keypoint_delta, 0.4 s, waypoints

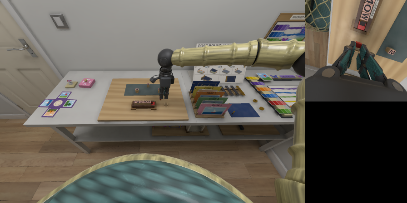R 68 491 496, 1 100 -7, -2 7 100, 15. Camera 602, 0 74 67, 100 0 0

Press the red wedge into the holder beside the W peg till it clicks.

R449520507500496492501497462
